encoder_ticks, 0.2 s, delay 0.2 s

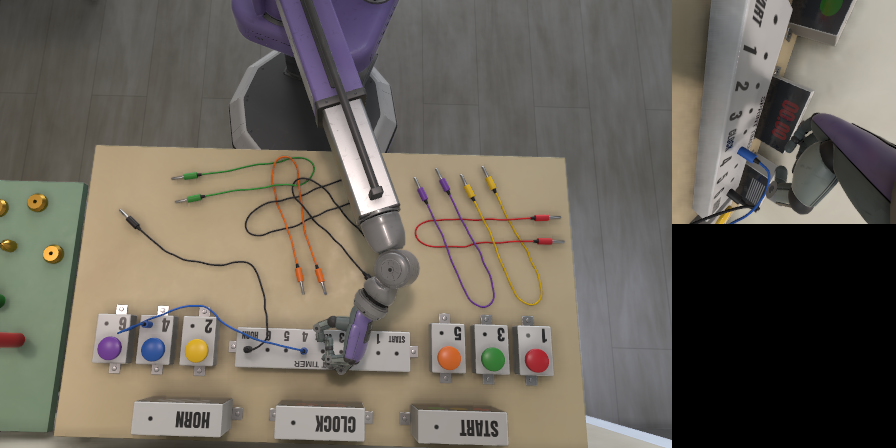R joints -41 88 191 -63 -58 -5, 743 360 112, 52 -76 -40, 78 61 -15, 8, tips 18 29 104, 18 67 105, 7 36 86, -8 31 78, -18 32 70. Torso joints 528. Base. Camera 718 388 1120, -21 -9 -97, -38 92 0
1583,3049,191,1336,1386,1986,8,18,29,104,18,67,105,7,36,86,-8,31,78,-18,32,70,528,0,0,2048

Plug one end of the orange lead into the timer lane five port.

1645,3129,121,1676,1509,1585,8,17,28,104,18,67,105,6,36,87,-8,31,78,-18,32,71,528,0,0,2048
